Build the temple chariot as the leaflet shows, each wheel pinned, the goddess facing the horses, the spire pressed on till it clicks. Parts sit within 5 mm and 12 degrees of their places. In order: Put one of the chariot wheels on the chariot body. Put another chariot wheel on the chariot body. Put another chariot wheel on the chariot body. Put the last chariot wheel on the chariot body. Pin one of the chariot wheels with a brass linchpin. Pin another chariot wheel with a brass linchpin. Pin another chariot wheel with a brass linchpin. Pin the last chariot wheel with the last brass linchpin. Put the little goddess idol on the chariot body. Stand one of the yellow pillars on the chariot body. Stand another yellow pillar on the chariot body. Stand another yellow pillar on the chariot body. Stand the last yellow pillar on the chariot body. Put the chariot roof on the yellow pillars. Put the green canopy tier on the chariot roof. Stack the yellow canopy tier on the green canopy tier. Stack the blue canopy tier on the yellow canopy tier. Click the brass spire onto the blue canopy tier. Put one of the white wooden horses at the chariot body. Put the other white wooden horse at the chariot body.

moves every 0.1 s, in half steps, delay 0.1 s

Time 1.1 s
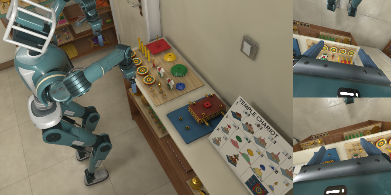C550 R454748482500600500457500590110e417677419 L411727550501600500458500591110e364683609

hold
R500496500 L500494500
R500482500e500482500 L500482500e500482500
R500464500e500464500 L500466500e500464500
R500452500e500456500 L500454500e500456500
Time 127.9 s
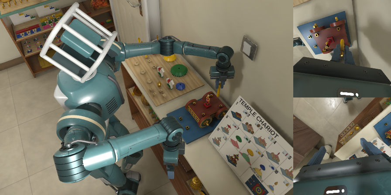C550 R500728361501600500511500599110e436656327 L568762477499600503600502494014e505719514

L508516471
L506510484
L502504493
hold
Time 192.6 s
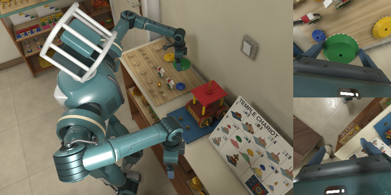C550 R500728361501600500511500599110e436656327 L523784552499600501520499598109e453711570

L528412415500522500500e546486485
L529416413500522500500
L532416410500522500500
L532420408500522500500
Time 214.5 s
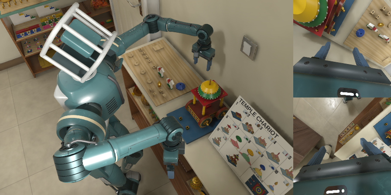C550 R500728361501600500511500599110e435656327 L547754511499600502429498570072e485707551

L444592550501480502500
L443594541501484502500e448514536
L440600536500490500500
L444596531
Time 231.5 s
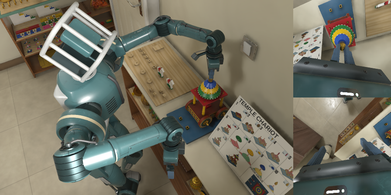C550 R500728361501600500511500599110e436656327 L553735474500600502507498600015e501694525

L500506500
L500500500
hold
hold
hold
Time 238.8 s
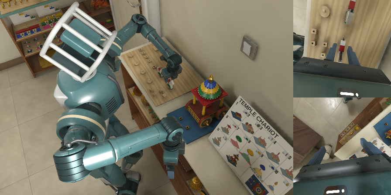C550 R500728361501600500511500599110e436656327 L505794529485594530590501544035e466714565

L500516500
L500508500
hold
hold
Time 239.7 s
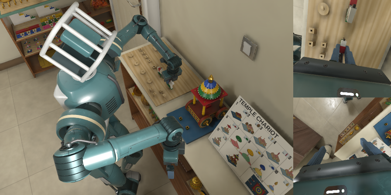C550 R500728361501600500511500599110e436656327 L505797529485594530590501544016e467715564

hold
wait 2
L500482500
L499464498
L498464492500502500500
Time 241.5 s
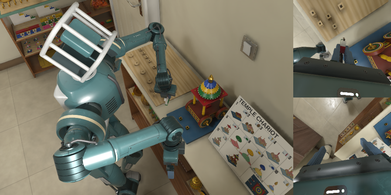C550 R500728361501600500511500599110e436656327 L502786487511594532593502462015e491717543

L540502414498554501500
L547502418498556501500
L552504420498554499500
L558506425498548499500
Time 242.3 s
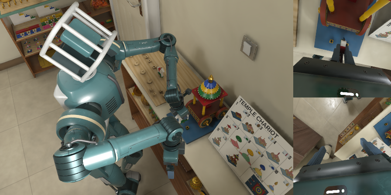C550 R500728361501600500511500599110e436656327 L523787453529594516545502411015e504716518

L513504488
hold
hold
hold
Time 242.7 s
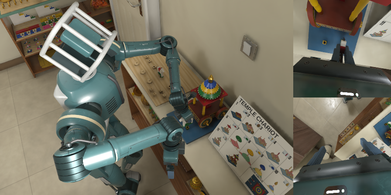C550 R500728361501600500511500599110e436656327 L527788450529595515543501410015e505717515

L500502500
L500506500502500499500
L500510500
L500512500501500498500
L500512500
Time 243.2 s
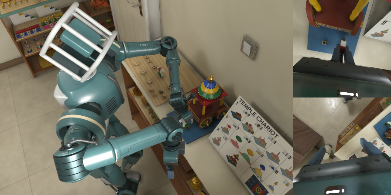C550 R500728361501600500511500599110e436656327 L527790450529594516543502410015e505718514

L498512501e501496498
L498512501e501500496
L500510500
L500510500
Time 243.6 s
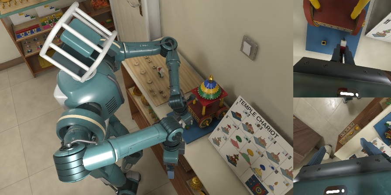C550 R500728361501600500511500599110e436656327 L527792450530594516543502410015e505718513

L501510502
L501512502
L502510499
L500508500
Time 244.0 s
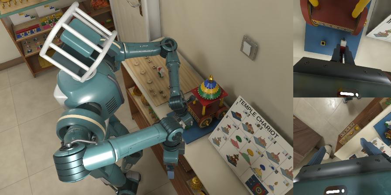C550 R500728361501600500511500599110e436656327 L527795450530594516543502410015e505719513

hold
hold
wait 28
L500502500501498502514
hold
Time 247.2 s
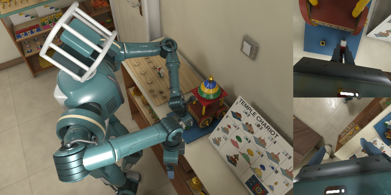C550 R500728361501600500511500599110e436656327 L527795450530594516543502410015e505720513

hold
hold
L500494500
L493476496
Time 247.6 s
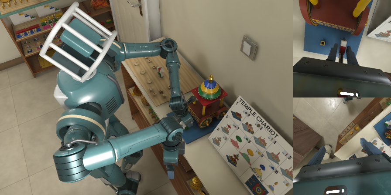C550 R500728361501600500511500599110e436656327 L527795450529594516544502410029e505720513

L488456493499502498500
L485446490
L481444493
L482450503500496500500
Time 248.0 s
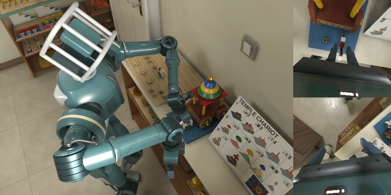C550 R500728361501600500511500599110e436656327 L524786449530594516543501410029e505716513

L481460522500492500500
L476462555500478500500
L471462586500466500506
L466470608500454500500e469482582
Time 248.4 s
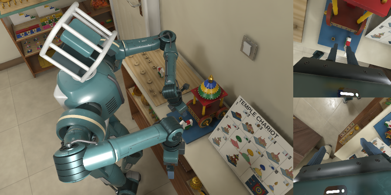C550 R500728361501600500511500599110e436656327 L519776457528594519554501416029e504712519

L465480618501448502500e459486589
L466486626501444502500e447488597
L469492623500446500500
L468496626500446500500
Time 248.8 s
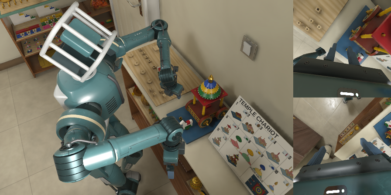C550 R500728361500600500511500599110e436656327 L511772482519594527581500442035e495708538

L466500626501444502500
L466502626501444502500
L467506624501446502500
L468510622500446500500
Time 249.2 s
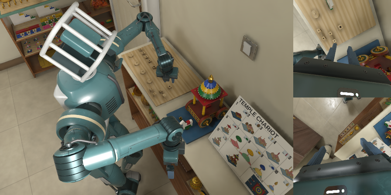C550 R500728361501600500511500599110e436656327 L504772509507594532598500479035e476708559

L468512622500444500500
L468516620500446500500
L468522620502446501500
L471530610502452501500
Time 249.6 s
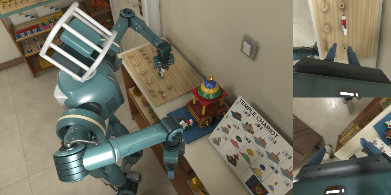C550 R500728361501600500511500599110e436656327 L496775535493595532598500521035e452708571

L473538595500462500500
L482540568500478500500
L490536545
L496528522
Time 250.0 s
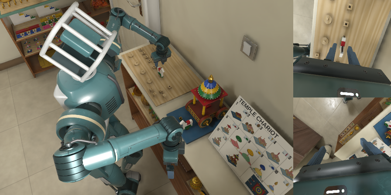C550 R500728361501600500511500599110e436656327 L491783554485595529590501543035e438707574

L498518509
L500508500
hold
hold
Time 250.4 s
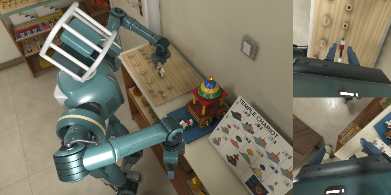C550 R500728361501600500511500599110e436656327 L491787556485594529590501543035e437707574

L500500500
L500504500
L502520499500498500500
L504536499
L504542499
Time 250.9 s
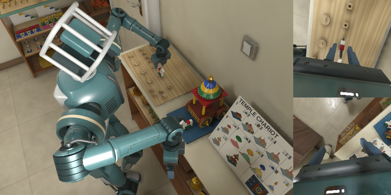C550 R500728361501600500511500599110e436656327 L491790555485594529590501544035e438707574

L500538500
L500528500
L500518500
L500508500
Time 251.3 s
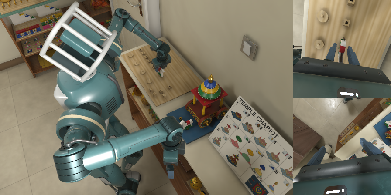C550 R500728361501600500511500599110e436656327 L491797555485594529590501544035e442709573

L500502500
hold
L500500500500500500473
hold
hold
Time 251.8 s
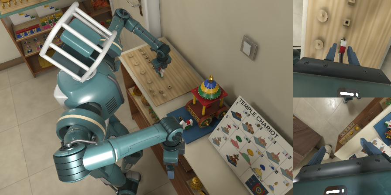C550 R500728361501600500511500599110e436656327 L491797555485594529590501544031e443709573

hold
hold
hold
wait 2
L500482500
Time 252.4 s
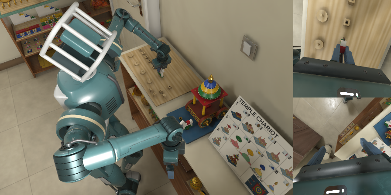C550 R500728361501600500511500599110e436656327 L491798555485594529590501544015e443709573

L500464500
L502464493
L505472482500504500500
L513476457500516500500
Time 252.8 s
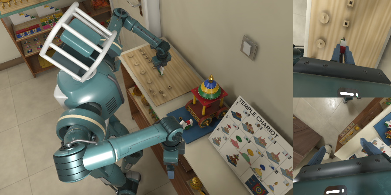C550 R500728361501600500511500599110e436656327 L491792555485594529590500544015e440708573

L522474431500530500500
L527472413500542500500
L529472404500550500500e568504484
L530474402500554500500
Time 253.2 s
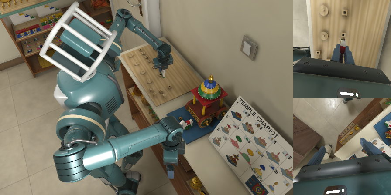C550 R500728361501600500511500599110e436656327 L496786541492594532597501524015e447709572

L532474401500556500500
L529480398501556502500
L531482397501556502500e587498456
L532484395500556500500
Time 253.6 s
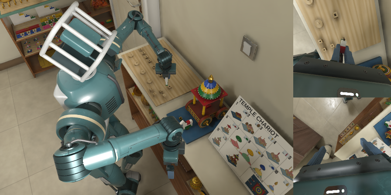C550 R500728361501600500511500599110e436655327 L503781520505594533599501483015e464710566

L531486397500556500500
L529490398498556501500
L531494397498554501500
L532502395498554501500
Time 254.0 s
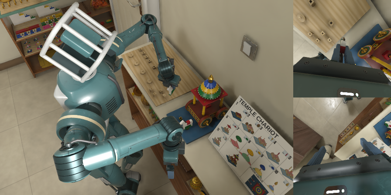C550 R500728361501600500511500599110e436656327 L510778497517594529582502443015e483710553

L530510396500554500500
L527520407499548498500e547506432
L522530419498540499500e537510439
L517538443498526501500
